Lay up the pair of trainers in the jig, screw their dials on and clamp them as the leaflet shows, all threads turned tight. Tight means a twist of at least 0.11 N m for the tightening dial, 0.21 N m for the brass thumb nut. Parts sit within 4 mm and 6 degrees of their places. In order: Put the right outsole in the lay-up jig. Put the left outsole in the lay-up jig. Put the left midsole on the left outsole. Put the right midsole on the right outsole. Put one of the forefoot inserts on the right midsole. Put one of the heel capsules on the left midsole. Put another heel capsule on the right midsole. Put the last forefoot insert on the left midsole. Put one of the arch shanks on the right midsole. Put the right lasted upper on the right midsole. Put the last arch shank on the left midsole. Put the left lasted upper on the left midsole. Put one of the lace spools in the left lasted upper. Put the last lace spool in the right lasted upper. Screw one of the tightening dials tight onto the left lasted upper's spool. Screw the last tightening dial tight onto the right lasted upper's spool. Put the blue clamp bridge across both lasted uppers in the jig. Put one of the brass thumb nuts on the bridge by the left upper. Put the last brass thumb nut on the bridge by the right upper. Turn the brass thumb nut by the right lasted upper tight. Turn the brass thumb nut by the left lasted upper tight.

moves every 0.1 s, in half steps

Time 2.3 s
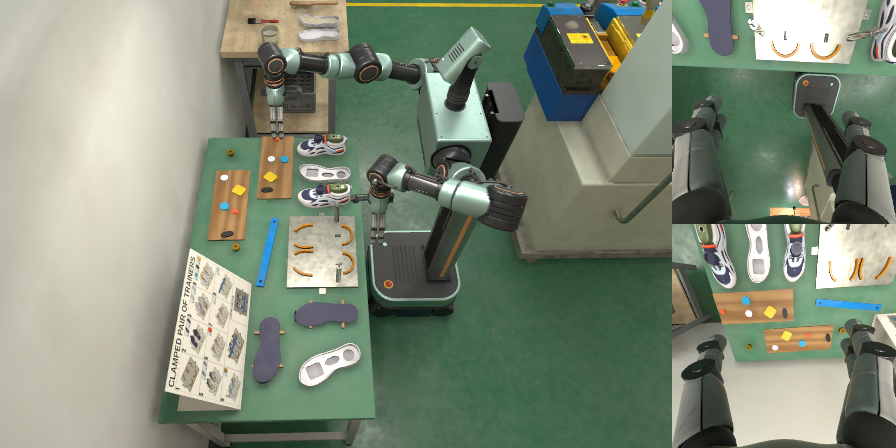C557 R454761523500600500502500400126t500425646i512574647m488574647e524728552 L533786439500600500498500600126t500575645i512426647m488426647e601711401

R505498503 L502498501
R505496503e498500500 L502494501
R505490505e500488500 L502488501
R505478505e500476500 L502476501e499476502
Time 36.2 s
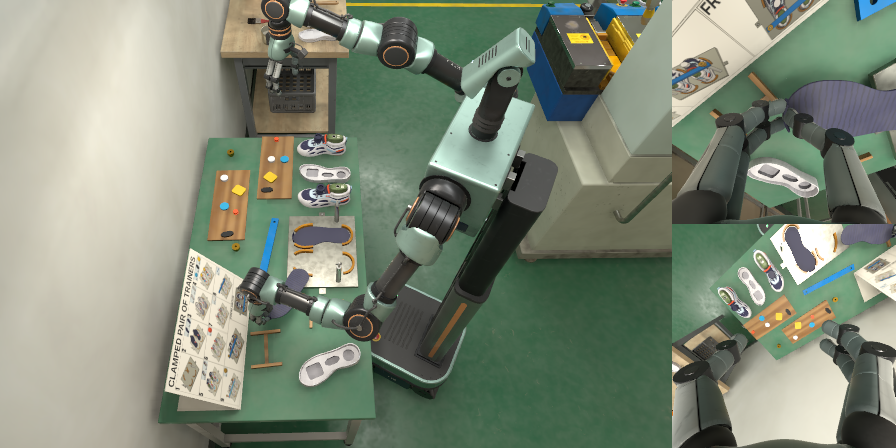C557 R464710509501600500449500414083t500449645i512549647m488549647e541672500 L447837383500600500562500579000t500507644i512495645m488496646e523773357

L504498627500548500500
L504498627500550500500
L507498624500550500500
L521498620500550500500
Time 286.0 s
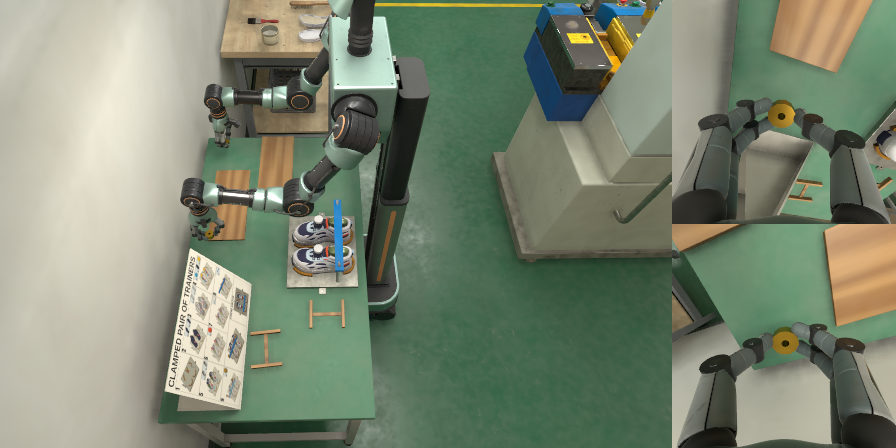C557 R390839569500600500477500403020t500481645i512516646m488519646e470777573 L395827449500600500596500529020t500517645i512479647m488483646e474777453

hold
L502496501
R502498500
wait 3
B498501500
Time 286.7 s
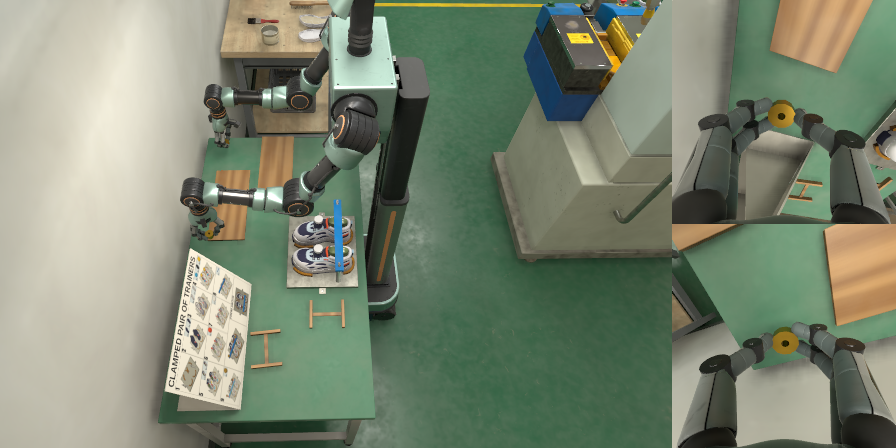C557 R389839569500600500477500403020t500481645i512516646m488519646e469777573 L395826449500600500596500529020t500517645i512479647m488483646e474777453

B494503500
B487506500
B480510500
B472513500
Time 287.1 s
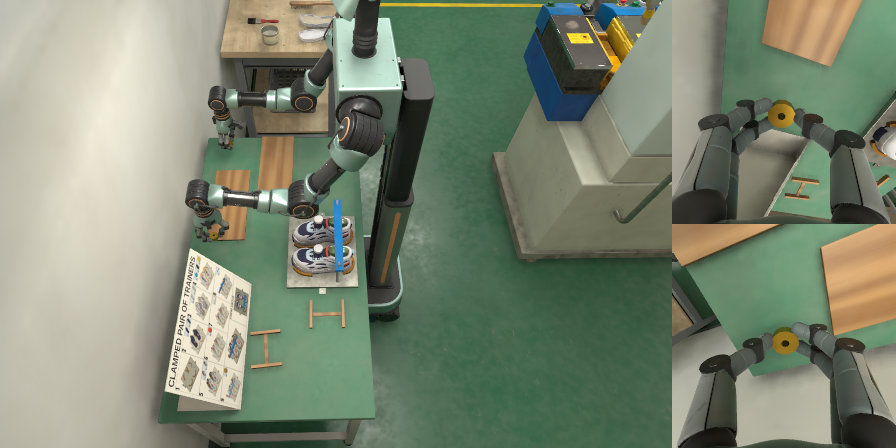C557 R395840567500600500477500403020t500481645i512516646m488519646e474777571 L400827447500600500596500529020t500517645i512479647m488483646e479777451

B465517499
B459520499
B455522499
L501498498 B450524500
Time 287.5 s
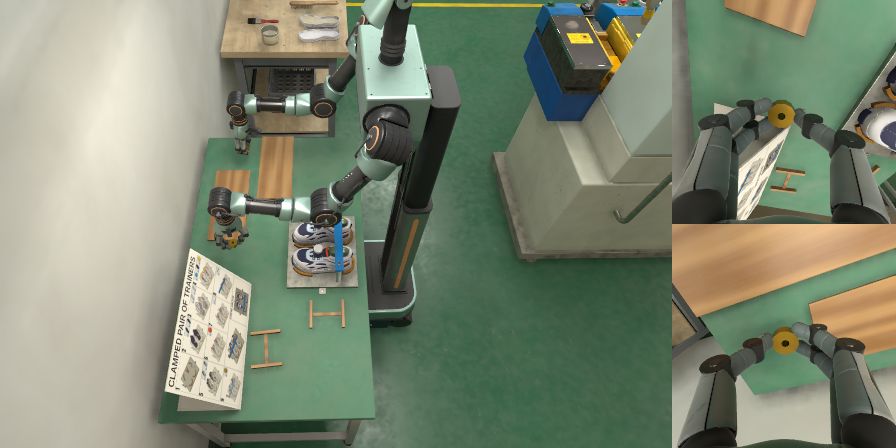C557 R414839559500600500477500403020t500481645i512516646m488519646e491777564 L419826439500600500596500528020t500517645i512479647m488483646e496777444

B444526500
B442528499
B438530499
B435531499
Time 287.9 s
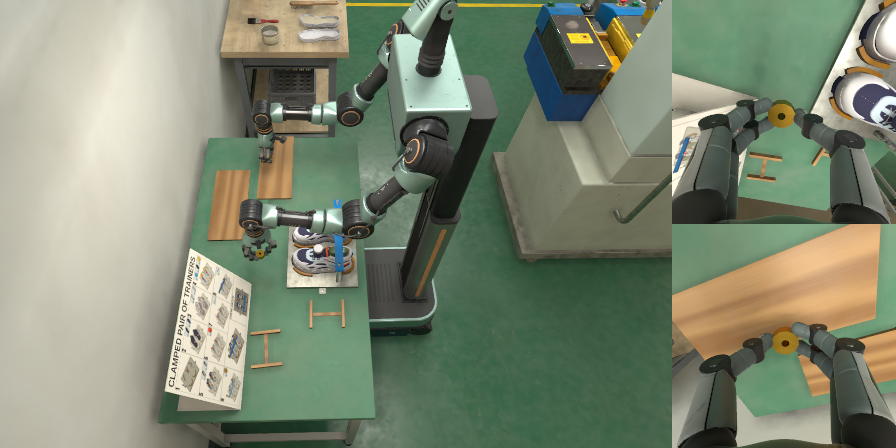C557 R439839549500600500477500403020t500481645i512516646m488519646e516777553 L444826429500600500596500528020t500517645i512479647m488483646e521777434

B434531499
B432532499
B431533499
B434532499
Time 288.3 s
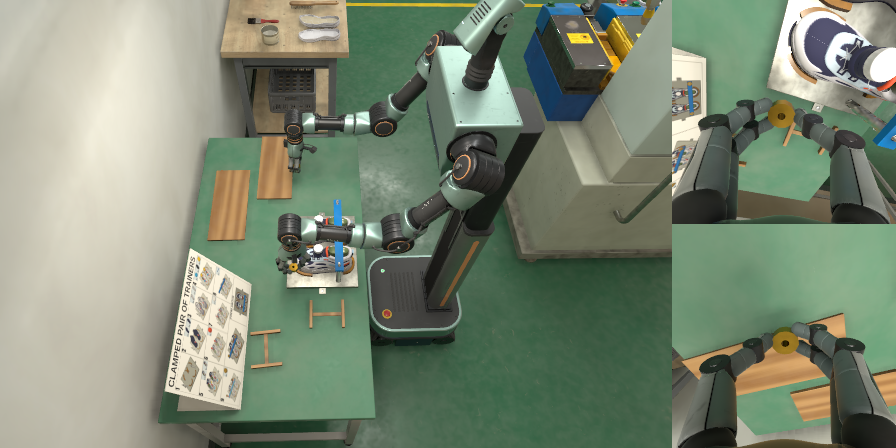C557 R468839537500600500477500403020t500481645i512516646m488519646e545777541 L473826417500600500596500528020t500517645i512479647m488483646e549777422

B436531499
B436530500
B439529500
B444527499
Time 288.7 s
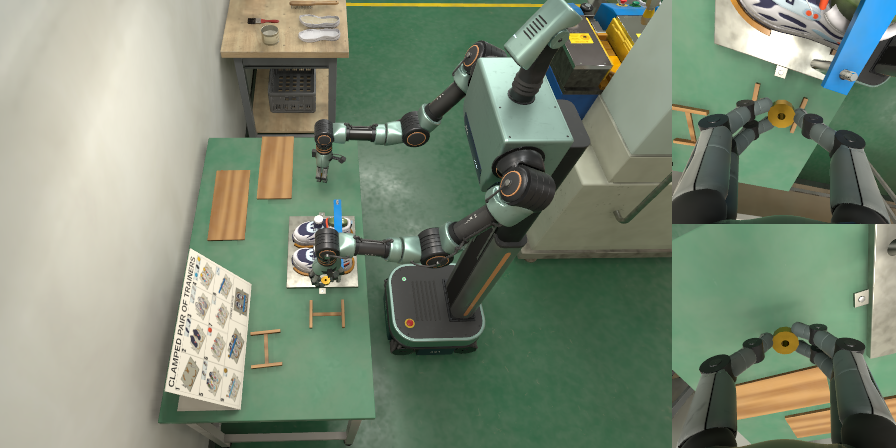C557 R495839525500600500477500403020t500481645i512516646m488519646e572777529 L499826405500600500596500528020t500517645i512479647m488483646e576777410

B449525499
B453522499
B458520500
B465517500
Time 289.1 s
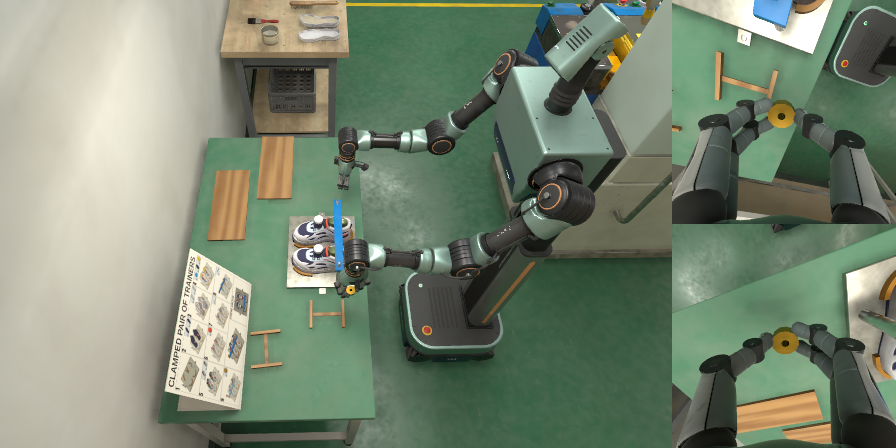C557 R513839518500600500476500403020t500481645i512516646m488519646e592777521 L517826398500600500596500528020t500517645i512479647m488483646e596777401

B470515500
R500498502 B477511499
B485507500
B492504500
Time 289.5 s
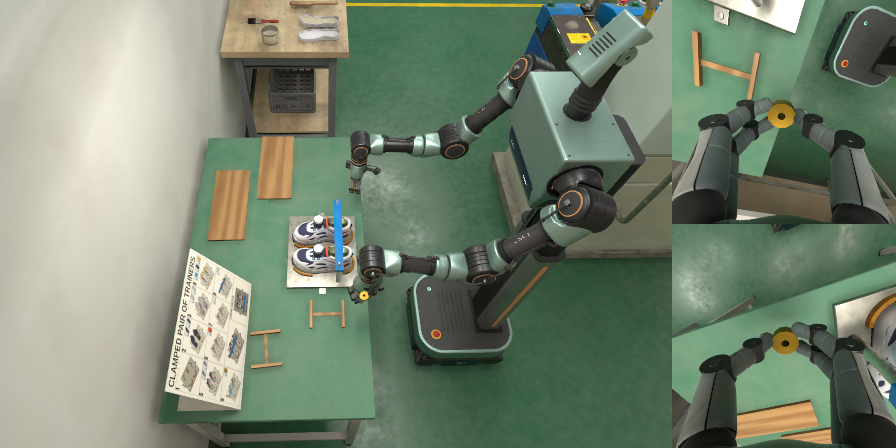C557 R523839513500600500476500403020t500481645i512516646m488519646e602777516 L528826393500600500596500528020t500517645i512479647m488483646e606777397

hold
hold
hold
hold
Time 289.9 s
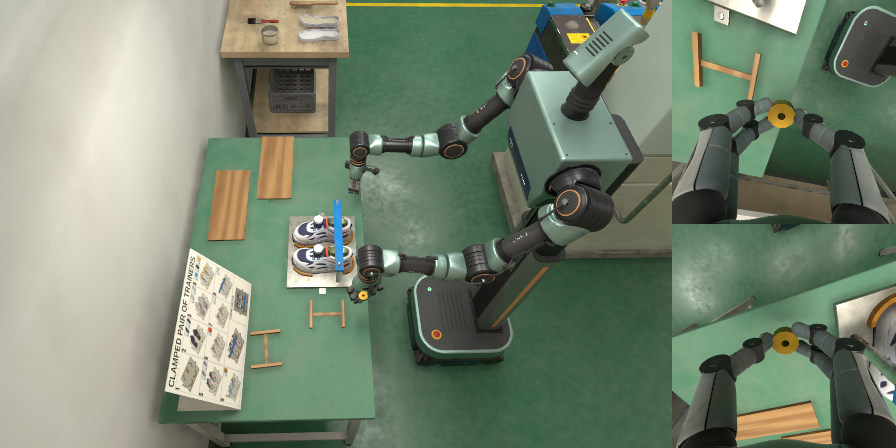C557 R523839514500600500476500403020t500481645i512516646m488519646e603777516 L527827393500600500596500528020t500517645i512479647m488483646e607777396

hold
R500484490500482500500 L497488511500472500500
R487474479500462500500m500489496 L485482524500440500500
R476462467500442500500 L472476536500412500500t500488496i500512496
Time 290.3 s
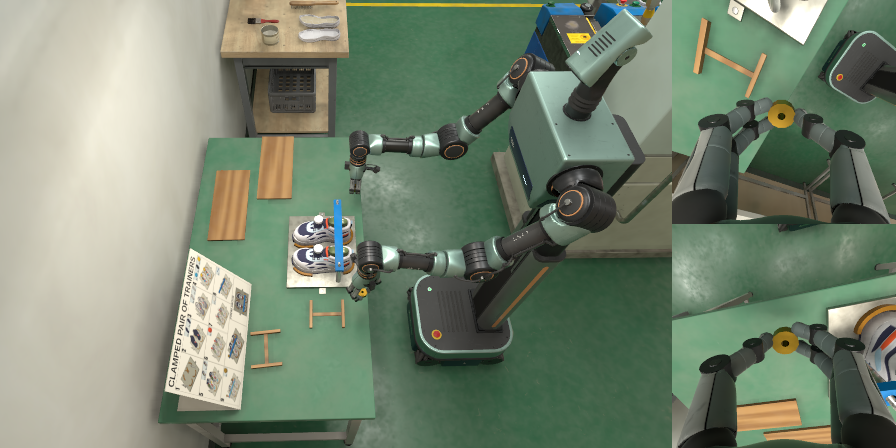C557 R521836511500600500494500400020t500481645i512516646m488519646e602776515 L525824396500600500585500552020t500517645i512479647m488483646e605776398

R472456461500428500500 L467474541500394500500
R471448458500422500500 L468470545500386502500
R471446456500420500500 L471470544500388502500
R472444453500418500500 L472468546500386502500
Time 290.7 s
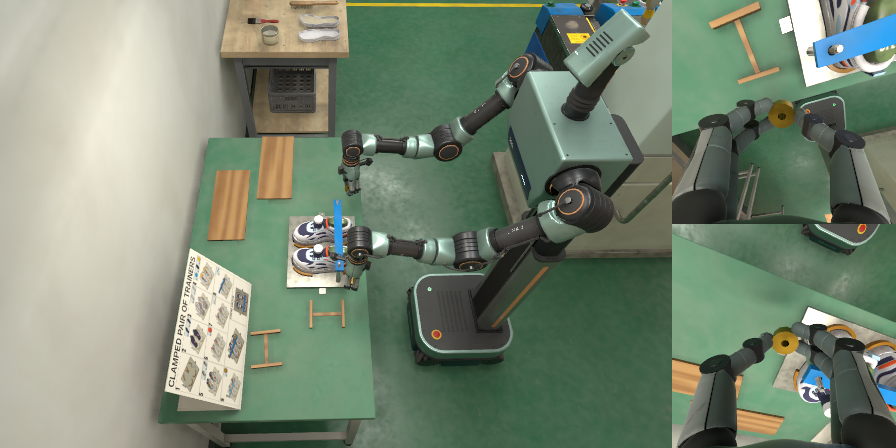C557 R515826502500600500549500413020t500481645i512516646m488519646e596772509 L518819406500600500521500598020t500518646i512480646m488483646e599771404

R472446453500416500500 L470466546500384500500
R473450457500420500500 L469470542500388500500
R469448458500420502500 L468470545500386502500
R471450458500422500500 L470470544500386502500
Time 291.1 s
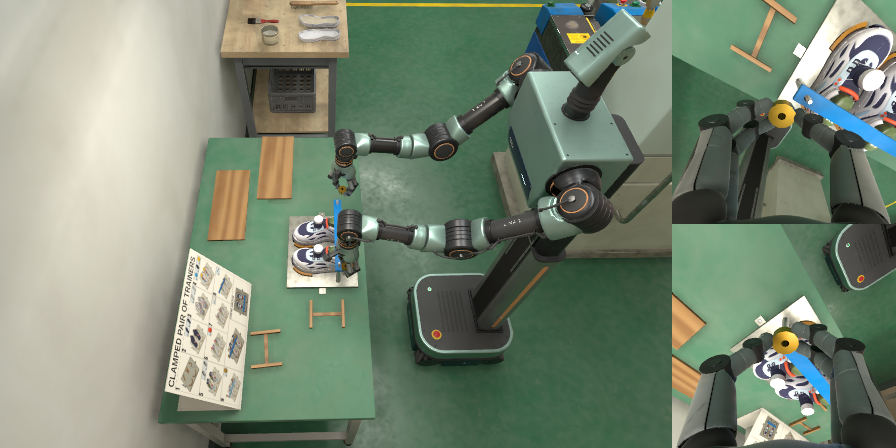C557 R508815492500600501589501454020t500481645i512516646m488519646e589764503 L511813415500600500443500582020t500518646i512480646m488483646e591764410

R476452461500428500500 L471470544502392500500
R482462467500442500500 L478474536502410500500
R489472478498458500500 L484480527500432502500
R495484489498478500500 L493488512500462502500
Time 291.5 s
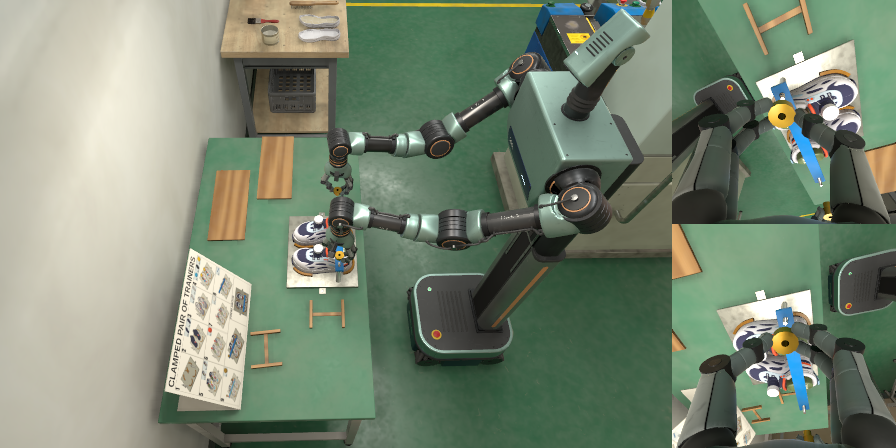C557 R504809486500600500599500490020t500481645i512516646m488519646e583758499 L505809422500600500407500537020t500518646i512480646m488483646e586757413

hold
L504498501500498500500
R504496499500500502500
hold
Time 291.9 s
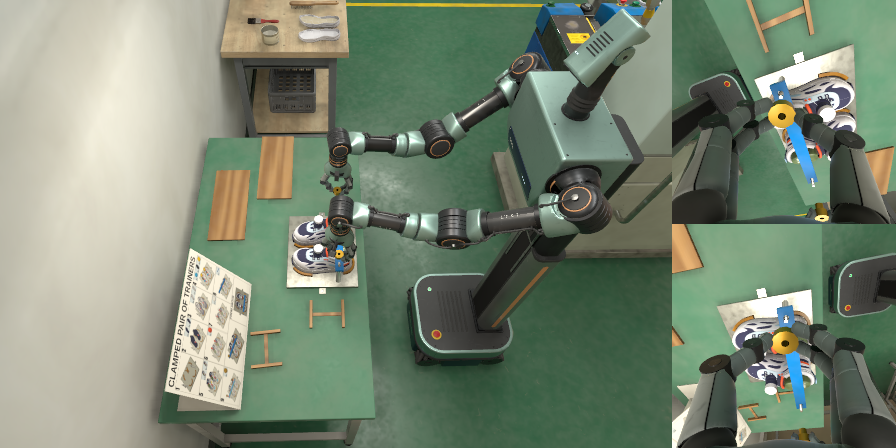C557 R504808486499600500600501491020t500481645i512516646m488519646e583757499 L505809422500600500406500534020t500518646i512480646m488483646e585756413

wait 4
R505498503 L504496499
hold
hold
L504496501
hold
